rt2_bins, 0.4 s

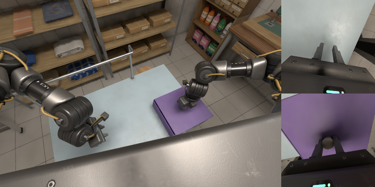R 366 -326 106, 1 0 -100, 23 -97 0, 33. L 297 128 182, 21 -20 -96, -94 -31 -14, 30. Base. Head -12 60. Camera 115 -14 797, 49 -10 -87, -21 -98 0

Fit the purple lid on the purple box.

0 127 130 128 128 128 128 201 128 128 128 128 128 128 185 128 128 128 128 128
